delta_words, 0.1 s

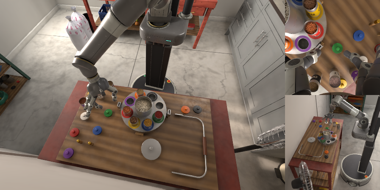R -224 690 350, 16 95 -26, -85 0 -53, 68, tips 0 -47 176, 30 123 158, 0 45 178, -30 123 158. Base. Camera 834, -1 87 50, 100 2 0

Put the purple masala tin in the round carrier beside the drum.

R left 51 up 1 away 11 cw 7 open 1t500500500i500502499m500501500r500501499 B500500500
